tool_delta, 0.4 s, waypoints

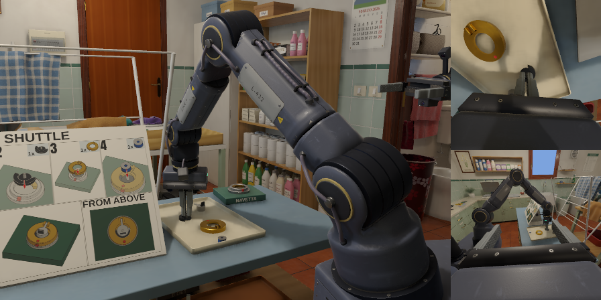R 430 33 934, -94 7 -34, -35 -7 93, 110. L -98 358 954, 1 99 14, -100 0 4, 4. Base. Camera 385, 0 20 98, 100 -1 0

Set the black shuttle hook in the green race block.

R500500500500500500500 L477487468498502480496 B500500500
